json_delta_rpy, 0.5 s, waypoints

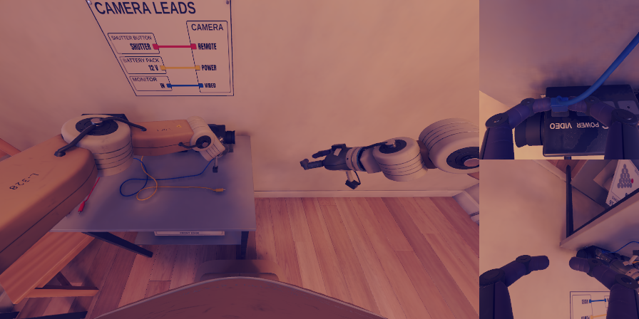R 450 -233 154, 61 35 -71, -50 86 0, 24, tips 0 -21 130, 0 20 131. L 598 87 31, 64 0 -77, -1 100 0, 15, tips 0 17 129, 0 -15 130. Base. Head 0 50. Camera 105 -2 564, 64 0 -77, 0 -100 0

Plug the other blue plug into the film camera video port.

{"right": {"position": {"x": -0.3, "y": 0.0, "z": 0.1}, "rotation": {"roll": -0.1, "pitch": 0.0, "yaw": 0.0}, "grip": 0.20, "thumb": {"thumb_x": 0.0, "thumb_y": -0.4, "thumb_z": 0.0}, "index": {"index_x": 0.0, "index_y": 0.1, "index_z": 0.0}}, "left": {"position": {"x": 8.6, "y": -0.4, "z": -0.1}, "rotation": {"roll": 0.0, "pitch": -0.1, "yaw": 0.0}, "grip": 0.00, "thumb": {"thumb_x": 0.0, "thumb_y": -16.6, "thumb_z": -10.5}, "index": {"index_x": 0.0, "index_y": 27.0, "index_z": -18.7}}, "base": {"forward": 0.0, "left": -0.2, "turn_left": 0.0}}
